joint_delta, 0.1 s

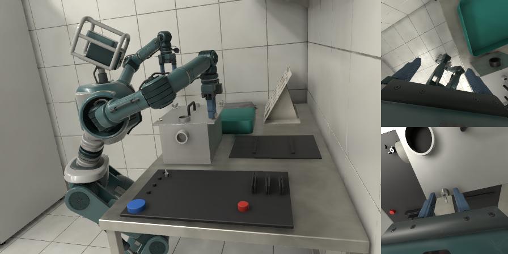R joints 114 46 -93 97 -71 102 -106, 454 -217 195, 0 0 -100, 37 93 0, 43. L joints 158 64 -119 106 -54 114 -108, 327 330 302, 0 0 -100, 49 -87 0, 110. Torso joints 266. Base. Camera 261 -1308 464, 9 96 -27, 99 -12 -10

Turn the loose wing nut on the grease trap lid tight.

R495502502503496498477462
